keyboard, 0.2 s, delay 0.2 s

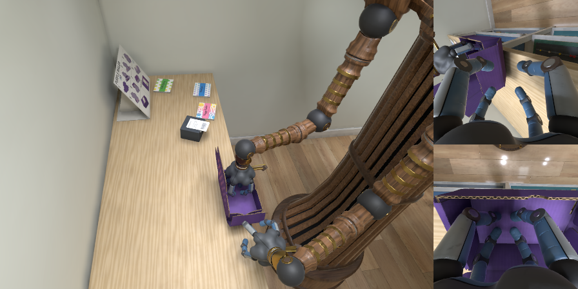R 148 1086 728, -1 100 0, -57 -1 -82, 34, tips 0 -26 178, 27 0 179, 0 27 179, -27 0 179. L 198 1019 476, -21 66 72, 69 62 -37, 73, tips 0 46 179, 47 0 179, 0 -46 179, -46 0 179. Base. Camera 1107, 3 73 68, 100 -5 0

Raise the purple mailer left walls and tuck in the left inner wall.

R> z6 index 0 -1 1 L> w1
